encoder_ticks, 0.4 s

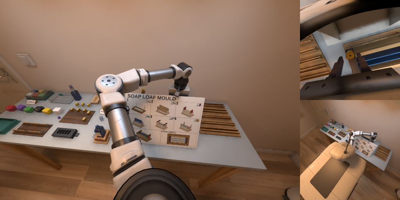R joints -37 103 93 97 77 86 -57, 754 -112 1011, 0 0 -100, 5 100 0, 42. Torso joints 690. Base. Camera 252 8 1487, 73 7 -68, 10 -100 0
1632,3225,3101,3152,2925,3026,1404,42,690,0,0,2048

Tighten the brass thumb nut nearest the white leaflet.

1630,3213,3116,3161,2940,3011,1401,42,690,0,0,2048
